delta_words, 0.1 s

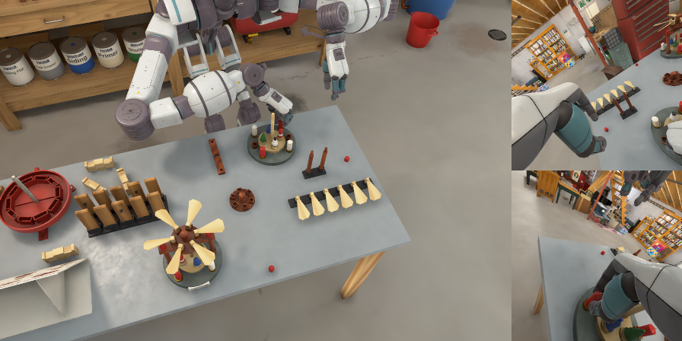R 104 1225 1050, 5 100 -2, 87 -5 -48, 4, tips 22 40 153, 25 74 155, 8 56 79. L 272 1023 1025, 1 100 -5, -29 5 96, 22, tips 21 -28 153, 22 -87 154, 9 -54 93. Base. Camera 1299, 0 83 55, 100 0 0

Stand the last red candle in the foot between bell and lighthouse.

R down 12 tipaway 0 close 4t504522493i502479492m500500500 L right 0 close 1t500500500i500500500m500500500 B500500500
